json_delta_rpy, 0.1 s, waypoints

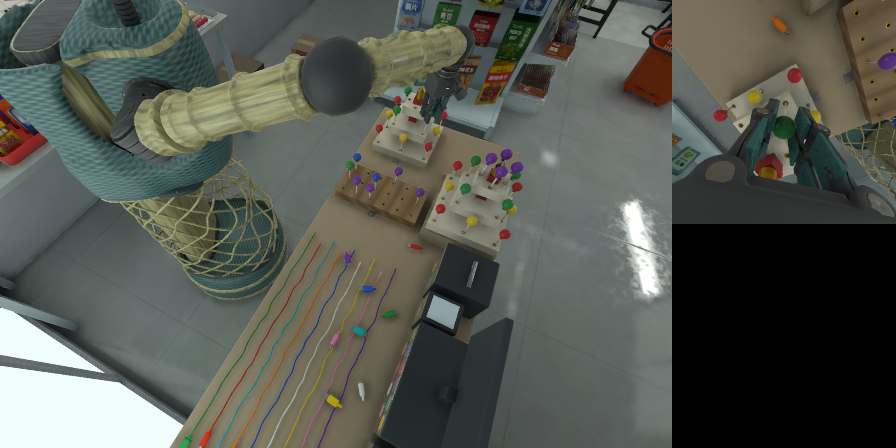R 846 -54 1017, 1 7 -100, -97 -23 -3, 23. Base. Camera 456 -845 1704, 6 51 -86, 100 -9 2

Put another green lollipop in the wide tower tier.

{"arm": {"position": {"x": 0.0, "y": 0.0, "z": -10.0}, "rotation": {"roll": -0.7, "pitch": -0.5, "yaw": -0.5}, "grip": 0.18}, "base": {"forward": -0.4, "left": 0.0, "turn_left": 0.0}}
